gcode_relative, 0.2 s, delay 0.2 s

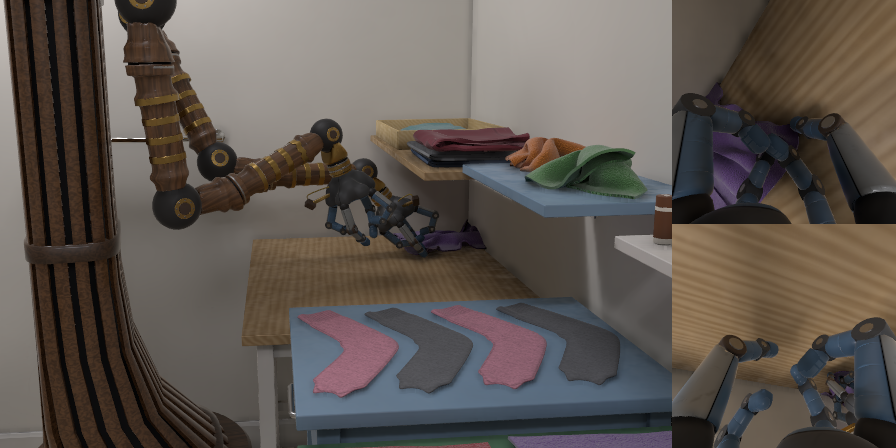R 606 -126 857, 38 -3 -93, 60 77 22, 33, tips 0 -25 177, 34 0 132, 0 28 179, -34 0 133. L 828 75 761, 58 -13 -81, -28 -96 -4, 24, tips 0 26 181, 35 0 132, 0 -18 180, 20 0 144. Camera 46 -1943 1282, 25 95 -20, 97 -26 -1

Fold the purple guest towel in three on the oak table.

T1 G91 G1 X0.0 Y-0.1 Z0.0 A0.0 B0.0 C0.0 S32.7
T2 G91 G1 X0.0 Y-0.1 Z0.0 A0.0 B0.0 C0.0 S11.2
T2 M100 (middle) 0.0 2.3 -0.6
